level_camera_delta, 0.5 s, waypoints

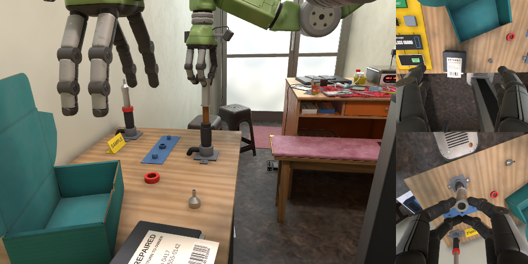R 4 141 775, -5 100 -8, -47 -10 -88, 17, tips 18 -17 146, 18 17 147, -18 7 143, -18 -6 143. L -106 71 350, 0 100 0, 23 0 97, 126, tips 18 74 147, 18 -74 147, -18 -74 147, -18 74 147. Base. Camera 374, -1 36 93, 100 3 0

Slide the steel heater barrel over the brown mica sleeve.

R498507495509500496485t500510496i500484494m500497498r500503499 L500500499 B500500500
